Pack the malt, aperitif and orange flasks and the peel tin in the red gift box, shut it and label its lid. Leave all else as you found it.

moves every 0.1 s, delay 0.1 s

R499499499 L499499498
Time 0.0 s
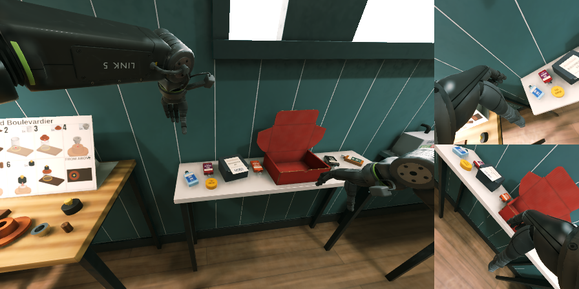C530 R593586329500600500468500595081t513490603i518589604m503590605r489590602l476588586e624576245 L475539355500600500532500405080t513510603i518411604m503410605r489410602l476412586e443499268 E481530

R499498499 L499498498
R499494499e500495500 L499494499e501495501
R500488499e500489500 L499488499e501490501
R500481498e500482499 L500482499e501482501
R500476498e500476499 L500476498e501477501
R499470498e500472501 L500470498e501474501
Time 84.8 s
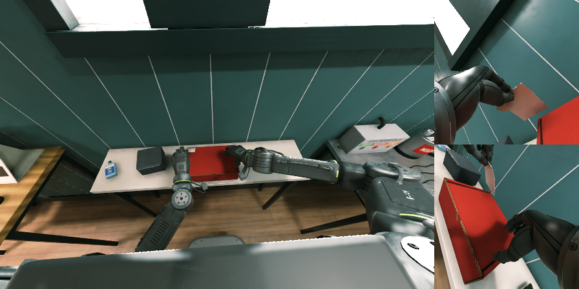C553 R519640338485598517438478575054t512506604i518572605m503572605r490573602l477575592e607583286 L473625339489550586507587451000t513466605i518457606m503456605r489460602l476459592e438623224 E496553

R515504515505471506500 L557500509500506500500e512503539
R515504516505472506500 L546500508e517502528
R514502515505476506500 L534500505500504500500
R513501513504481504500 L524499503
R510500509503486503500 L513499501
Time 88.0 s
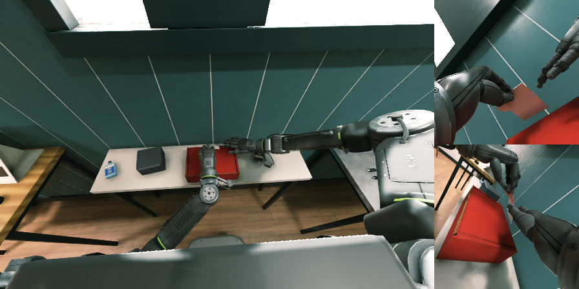C553 R527643346467594513412465533025t547587564i522620581m504628586r485622582l466603572e602558301 L496626343495550586503587450000t513466604i518457606m503456605r489460602l476459592e445625240 E496553

L499515496
L499519493
L500520489
R498500498 L500519485
R494504498 L501518483
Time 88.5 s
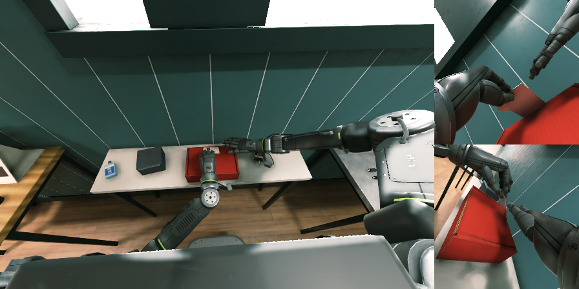C553 R527643346467594513412465533025t547587563i522620581m504629586r485622582l467604571e602558301 L496632341495550587503587450000t513466605i518457606m503456605r489460602l476459592e444625239 E496553

R489510498 L500519483m500501500
R483517498 L500519485
R479522498 L500520486
R477526498 L500518488
R478527497 L500515490
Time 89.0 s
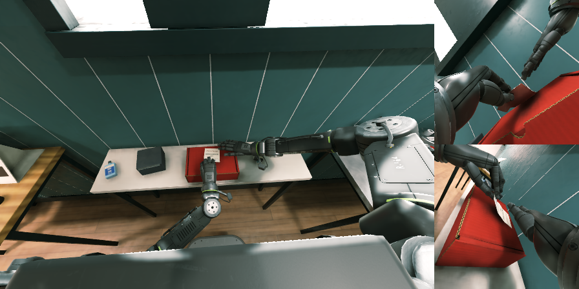C553 R521649346467594512412465533025t547587563i522620581m504629586r485622582l467604571e599563303 L497641334495550587503587450000t513466604i518457606m503455606r489460602l476459592e443625236 E496553

R482525497 L500510493
R488523496 L500507495
R493521497 L500504497
R497520498
R499517499
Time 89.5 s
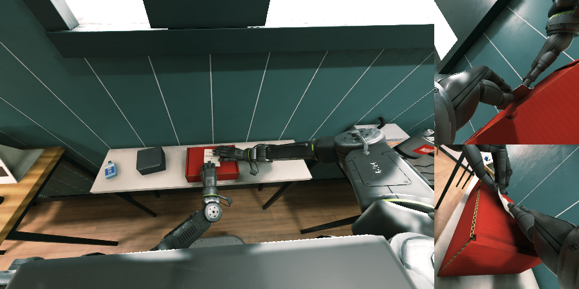C553 R516659345467594512412465533025t547587563i522620581m504629586r485622582l467604571e593573303 L497644332495550587503587450000t513466605i518457606m503455605r489459602l476459592e443625235 E496553

R499514499
R500511499500499499500i500501500
Ri500501500m500497504r500497503l500498502
Ri500499502
Rt500499502i500496505r501496505l500498502 Lt501493497i500504498r501503499
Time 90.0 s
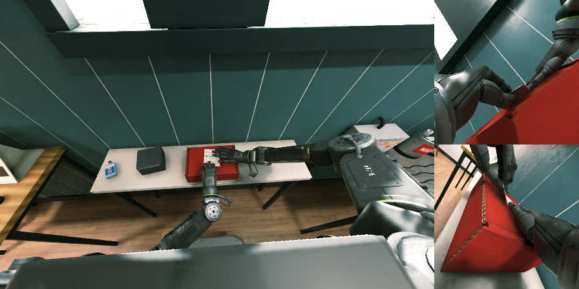C553 R515662346465593514413462532028t547588561i522624577m504633581r485625578l467604570e591577303 L497645333495550587503587450000t513467605i518458605m503456605r489458602l476459592e443625236 E496553

R500506498m500495506r500497504l500499501
Ri500495505m500495506r500496504
Rt500498502i500495506m500494507r500495506l500498502 Lt500496499i499502500r500501499
Rt500498503m500493508 Lt500500501i499500500r499500500
R500506498t499498503r501494507 Lt500501500i500499500m500499500r500499500l500499500
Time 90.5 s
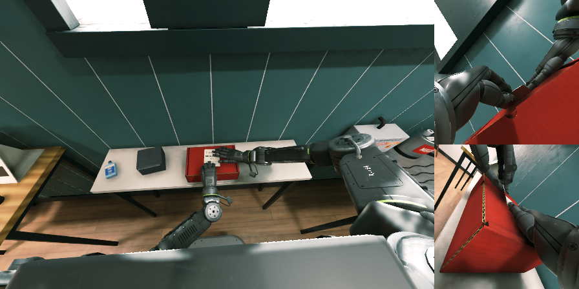C553 R515662346464592514413461532027t547587562i522623578m504632582r485624579l467604570e591577303 L497645333495550587503587450000t513468605i518458605m503456605r489458602l476459592e443625236 E496553

Ri501495506m500492509l500498502 Lt500502500i500498500m500498500r500498500l500498500
Rt501499502i501494506m500492509r501494507 L499499500t500502499i500497500m500496500r500497500l500497500
Rt502498502i501494507m500491509l500498502 Lt500502499i500496500m500496500r500496500l500496500
Rt500499502m500491510r501494507l500498502 Lt500507499i500490500m500492500r500488500l500489500
Rt499500502i500494507r501493507l500498503 Lt500511499i500487500m500490500r501490500l500486500
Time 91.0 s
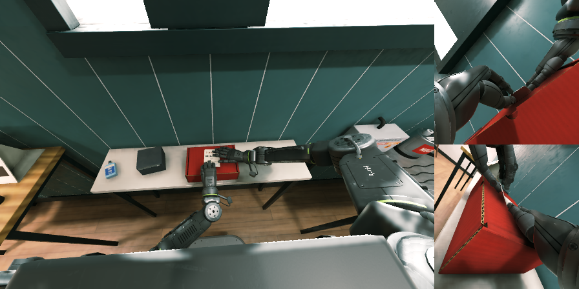C553 R515662346464592514413461532027t548587563i523622580m504631583r485623580l467603571e591577303 L497645333495550587503587450006t513472605i518454605m503452605r489454602l476455592e443625236 E496553

Ri500495506r501493507 Lt499511499r501492500
Rt498500501i500495505m500490510r501493508l500498502 Lr500494500l500493500
Rm500490510l500499501 Lr500496500l501496500
hold
Ri500494506m500489511
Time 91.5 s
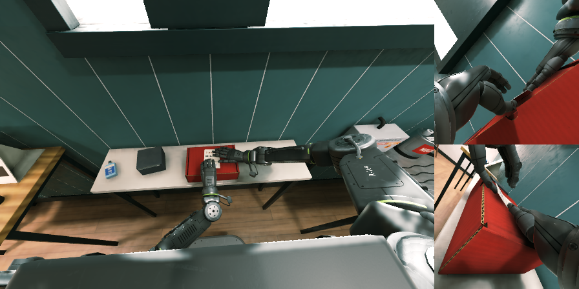C553 R515662346463592514414461531026t547587563i522621580m504630584r485623581l466603572e591577303 L497644333495550587503587450025t513481603i517442605m503443605r490442602l477440592e443625236 E496553

Rt499500500r501492508l500499501 L500499499
Ri501493507 Lt499503501
Rt498501500 L500498500
Rm500488511 L499497500t499502501
Rm500488512 L499496500t499501500
Rt499500500 L499496498t500499500
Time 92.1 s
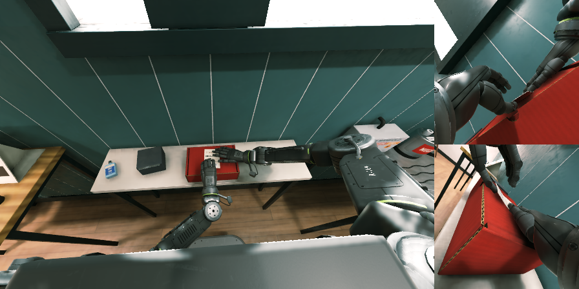C553 R515662346463592514414461531025t546587563i523621581m503630584r485622581l466603572e591577303 L497644333495550587503587450028t512484604i517442605m503443605r490442602l477440592e443625236 E496553

Rt501500500i500493507r501492508l501500500 L500496496t500496500
Rl500500499 L500497494t501496500
Rm501487512 L500497493
Ri500493508 L500498493
Rl500500501
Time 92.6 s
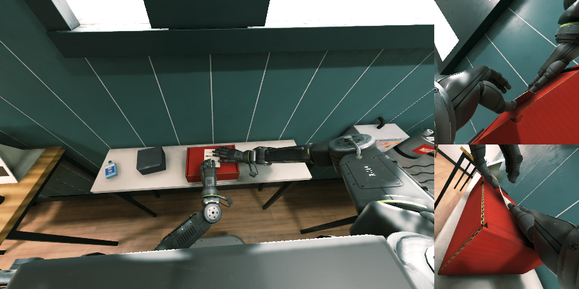C553 R515662346463592515414460531025t546587563i522621581m504630585r485622581l467602571e591577303 L497642331495550586503587450024t513480604i517442605m503443605r490442602l477440592e443625235 E496553

Rm500487512
Ri501493507r501492508l500501500 L500500499
Ri501494506m500487513
hold
Ri500493507
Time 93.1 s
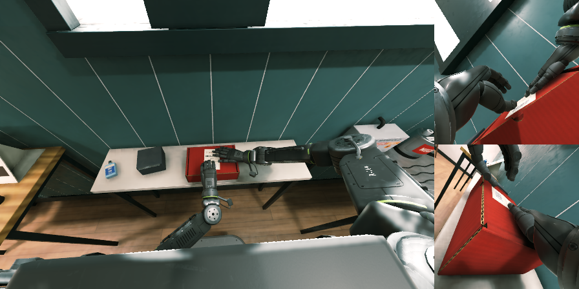C553 R515662346463592514414460531025t546587563i523621581m504630585r485622581l466604571e591577303 L497642330495550587503587450024t513479604i517442605m503443605r490442602l477440592e443625234 E496553

Rl500499500
hold
Rm501486513 L500500501
hold
hold
Ri501493507m501487512r501492508
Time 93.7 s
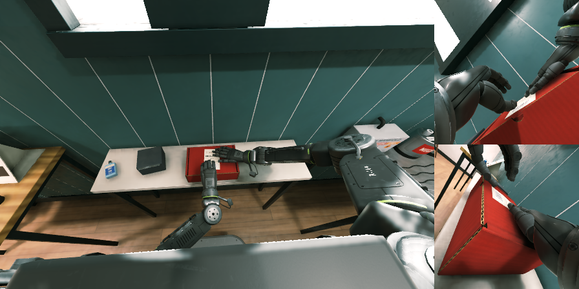C553 R515662346463592515414460531025t546587563i522620581m504629585r485622582l467603571e591577303 L497642331495550587503587450024t513479604i517442605m503443605r490442602l477440592e443625234 E496553

Rl500500501 L500500500
hold
Rm500486512 L499500499
L495500494e493499497
Rl500500499 L489499489e487498493
Ri500493506m500486513 L474499489e475496490
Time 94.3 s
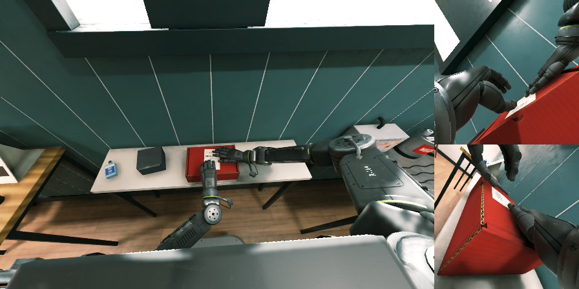C553 R515662346463592514414460531025t546587563i523620581m504629585r485622582l467603572e591577303 L497642330495550587503587450024t513479604i517442605m503443605r490442602l477440592e442625234 E496553

R501508496m500485513 L459500493e466494490
R501506492 L450501501e461492493
R502503486497501495500i500492507m501485514 L451503506e464492497
R502502475497502495500i501492507m501485514r502492508l500500501 L463506507e475494501
R503502465498502496500m503485513 L477508504e485496503
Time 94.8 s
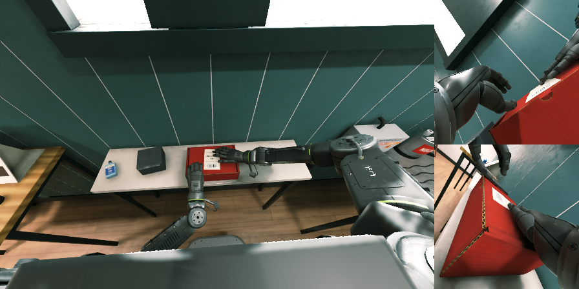C553 R515661345464592514414461532024t546587563i521619582m501628586r484621582l467603571e593577302 L482643328495550586503587450024t513479604i517442605m503443605r490442602l477440592e430622230 E496553

R503503458498503496500m504487512r503493507 L489506501
R502504456499504497500i503495506r503494506
R500505456499504497500m505489510r503495505
R498506458499504497500m506489509r503496504
R489506466499503496500i503497504m506490509l500500499
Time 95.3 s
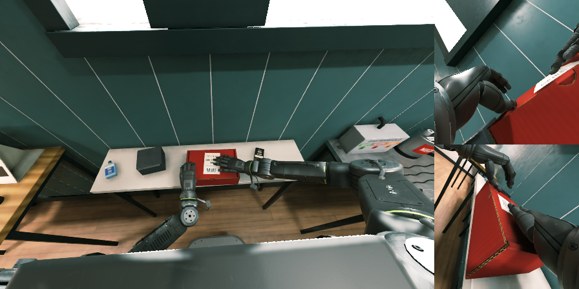C553 R515660331465592516416462538022t546587563i522617584m501626589r485619585l467603572e604586287 L476644329495550587503587450024t513479604i517442605m503443605r490442602l477440592e425621231 E496553

R480506476i502498503m507491508
R475506492i502496504m507491508r502497503
R475505508498498496500i502497503m507492508
R481505522498496496500i501498502m507492507r502498502
R488505532498495496500r500498502l500500501 L498501501
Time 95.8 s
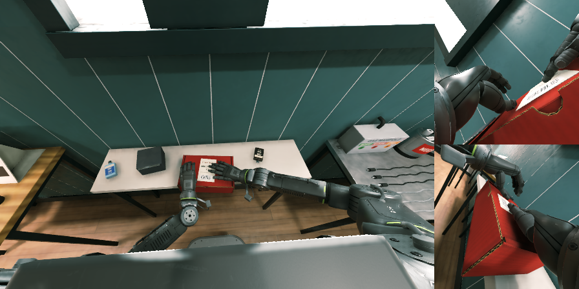C553 R509660324466592517417461541022t546587563i525618584m504626588r487619585l467603571e602597278 L475644330495550587503587450023t513479604i517442605m503443605r490442602l477440592e425621231 E496553

R494504537498494496500r499498502
R498504540498495496500i498498502m502493506r498499501
R501503541498496496500i498498501m498494506r498499501
R502500541498497496500i497498501m495494506r497499501 L499499500
R505491537499498496500i497499500m493494506r497499501l500500499 L499492498
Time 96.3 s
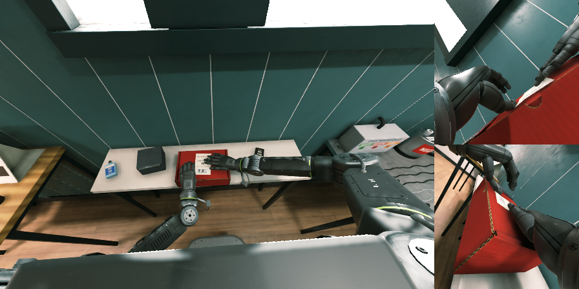C553 R506661337464592514414461534023t546587563i526619583m513627587r489620583l467603572e594585298 L475645330495550587503587450023t513479604i517442605m503443605r490442602l477440592e425621231 E496553

R509481530499499496500i496500500m493495506r496499501 L496484494
R514472516m493496505r497500499 L485475485
R520466501i499502498m496500501r499502498 L473470475
R529461486i501502499m498505495 L462472467
R538459475l500500501 L455477463
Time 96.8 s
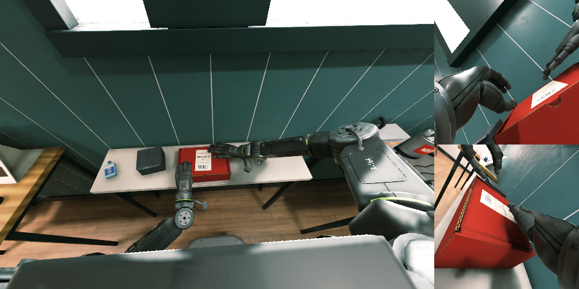C553 R510653347467593513412464532021t546587563i521619582m504623592r484620583l467603571e591570305 L471638325495550586503586450023t513479604i517442605m503443605r490442602l477440592e420618225 E496553

R544460466m500504495r501500500 L451481462
R548464460i500500499 L451484463e451459478
R549468457i500501498 L457486467e457460484
R548470456m500501499 L465489474e466465489
R543473460i500501499l500500499 L476492481e478475493
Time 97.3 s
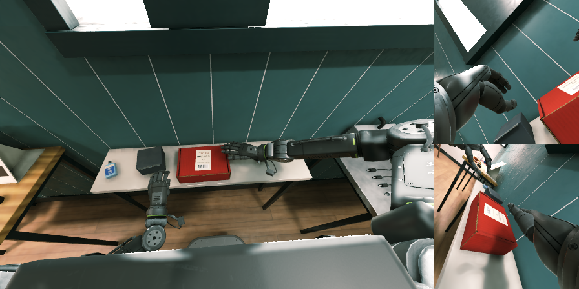C553 R528638335468594514412465533024t546587563i522620583m503628586r485621582l467603572e611556294 L452630311495550586503586450023t513479604i517442605m503443605r490442602l477440592e401604215 E496553

R536476464e528473461 L484495488e486484496
R532479469i500501498e527486455 L490496492e491490498
R529481471i500502498e527498449 L493497495
R528483473499499500500e525504443
R524486477i500501498e518509448
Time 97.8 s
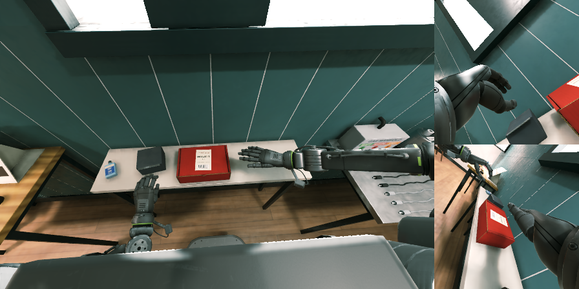C553 R544627320467593514412464533024t546587563i522620582m503629586r485621582l467603571e624547275 L445627306495550586503587450023t513479604i517442605m503443605r490442602l477440592e394596213 E496553

R519489482i500501498l500500501e513509458
R512494489e508507473
R506497494i500501499
Ri500502498
hold
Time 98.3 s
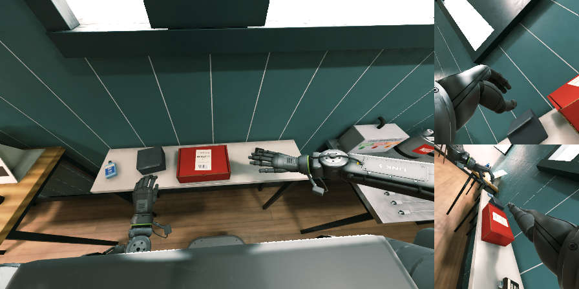C553 R551623314467594513412465532024t546587563i522620583m503629586r485621582l467603572e629550259 L445627306495550587503587450023t513479604i517442605m503443605r490442602l477440592e393596213 E496553

Ri500502498
Rl500500499
hold
hold
R500500500 L499500498
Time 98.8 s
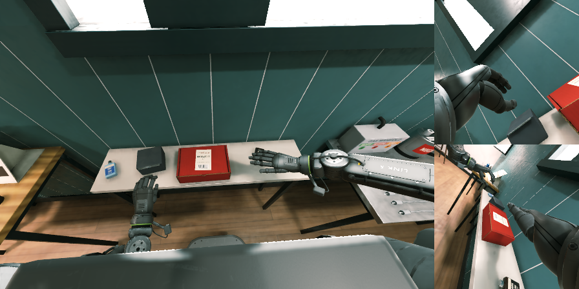C553 R551623314467594512412465532025t546587563i522621581m503629586r485621582l467603571e630550259 L445627306495550586503587450023t513479604i517442605m503443605r490442602l477440592e393595213 E496553

R501500500
hold
hold
hold
R487506503500499499500 L508504510
R473514508500498499500 L517509522500499500500
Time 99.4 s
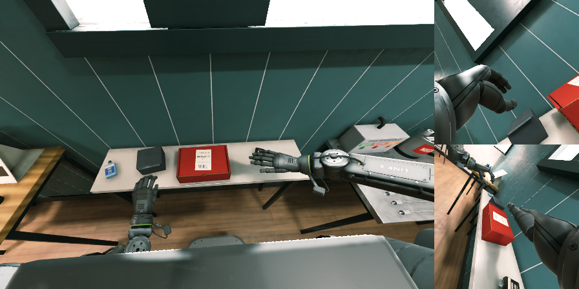C553 R551623314467594512412465532025t546587563i522621581m503629586r485621582l467603571e630550259 L445627305495550586503587450023t513479604i517442605m503443605r490442602l477440592e393595213 E496553

R455524513499496499500e479512556 L528515537
R443531516499495499500 L535519546
R435534518500494499500 L540524550
R432535518500494499500 L539528548
R431534518500494499500 L530530534
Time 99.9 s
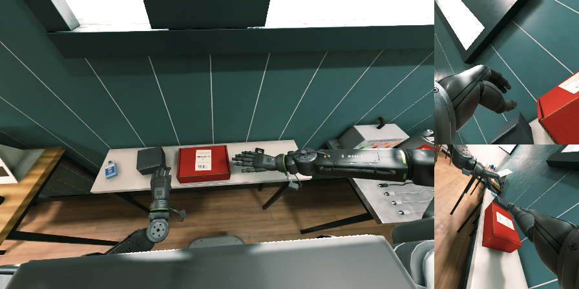C553 R534633319469594510410467528025t546587563i522621581m503629586r485621582l467603571e621555280 L455634320493550587504587451023t513479604i517442605m503443605r490442602l477440592e407610220 E496553

R431534517500495499500 L519528519
R433537516501495499500 L509524507
R437540515501496499500 L503518502
R450539511 L501511500
R465536507
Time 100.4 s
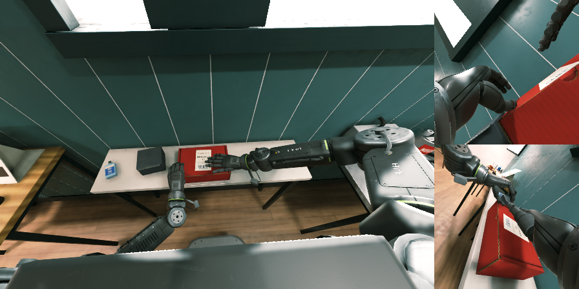C553 R507649327470595506407469520025t546587563i522621581m503629586r485621582l467603571e598570301 L464645329494550587504587450023t513479604i517442605m503443605r490442602l477440592e418618228 E496553

R482529503501499500500
R494523502 L500503499500499500500t500505501
R507514501 L500502500t500507501
R516507501 Lt500508501
R527503502 Lt500509501
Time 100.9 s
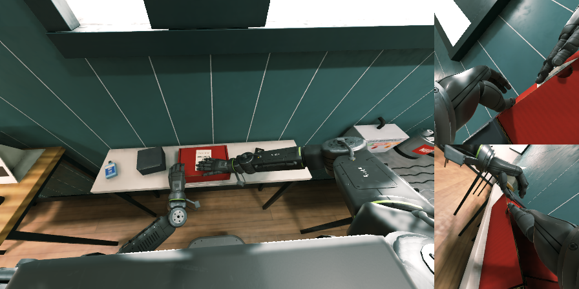C553 R499660329470595506407469519026t546587563i522621581m504630584r486622581l467603571e588581303 L464646329493550586504587450018t513474604i517442605m503443605r490442602l477440592e419618228 E496553

R533501503i500499501 Lt500510501
R536501503m500497503 Lt500511501
R535499503m500497504
R526491504m500497504r499498502 Lt500512501
R515484506i501500499m500497504r499498502
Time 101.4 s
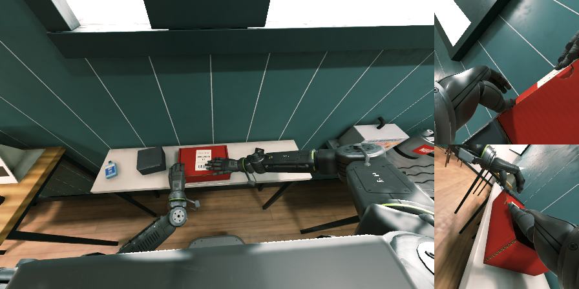C553 R511661330469595507407468518026t546587563i522621581m504630584r486623581l467603571e597581298 L464646329493550586504587450020t512475604i517442605m503443605r490442602l477440592e419618228 E496553

R506484505i501501497 Lt500513502
Rm500500499r500501500 Lt501513502
Ri500502497m500501498
Lt501513501
L500503499t501514501
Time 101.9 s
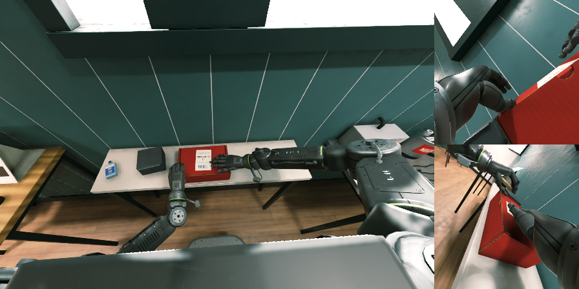C553 R514656332470595507407469519023t546587563i523619583m504628587r485622582l467603571e599576298 L464645329493550586504587450021t512477604i517442605m503443605r490442602l477440592e419618228 E496553

hold
R494499503 Lt502515501
R484498509
R471497517
R460498524 Lt502516500
R458501527
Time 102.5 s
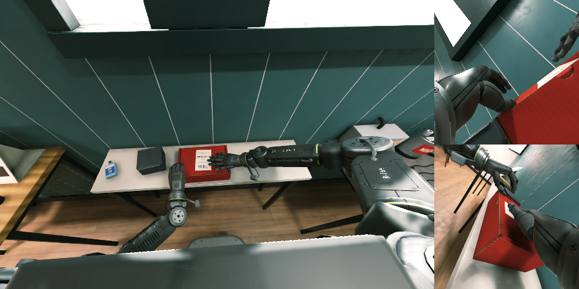C553 R510656335470595506407469519024t546587563i522619584m504628586r485622582l467603571e596576301 L464645329493550586504587450021t512477604i517442605m503443605r490442602l477440592e419618228 E496553

R464505525 Lt502516500
R475509519 Lt502516501
R487513510e483517500 Lt502517501
R499513504
R511508502
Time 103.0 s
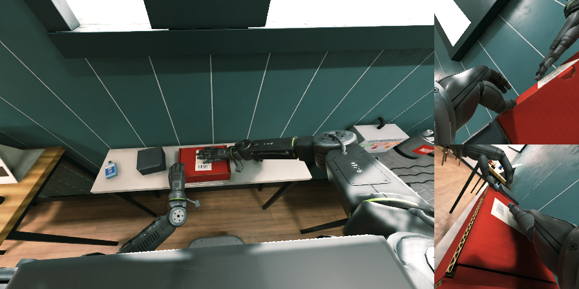C553 R497659344470595506407469519024t546587563i522619584m504629586r485622582l467603571e582581306 L464645329493550586504586450022t513478604i517442605m503443605r490442602l477440592e419618228 E496553

R522504502i500501498m500499501r501498502
R531502502m500499502r500498502 Lt502517501
R536502503i500500499r500498501
R537502502i500500499r500499500 Lt501518501
R532497502i500500498m499498502 L500500498
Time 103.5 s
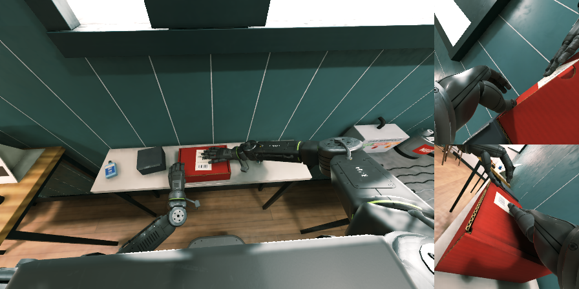C553 R505660345469595507407468518025t546587563i523620582m504630584r485622581l467603571e587581304 L464645329493550586504586450023t513478604i517442605m503443605r490442602l477440592e419618228 E496553

R523488501i500500498m499497503r500499501 L499492497e494497499
R519474498i500500498 L494482491
R520459492i500500499m500499501 L484472481
R527453482i500500499m500501499 L474468471t499508499
R534454473i499500500 L466471463t499491499
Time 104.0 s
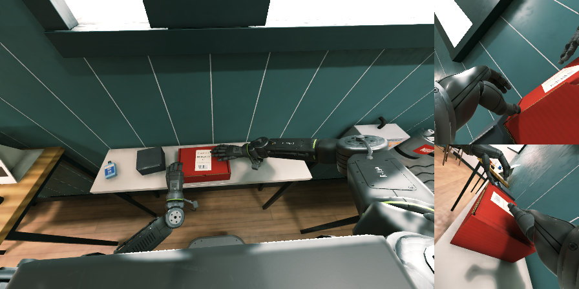C553 R516653344470595507407469519023t546587563i523619584m503628587r486621582l467603571e596574300 L462640326493550586504586450038t514493605i517442605m503443605r490442602l477440592e415616225 E496553

R539458467i500500499 L461477460t499486499
R541462465i500503496 L459480459t499487499
R542463465 L461483462t499493500
R542464464 L467486468e465460488
R539466466 L474489475t500498500
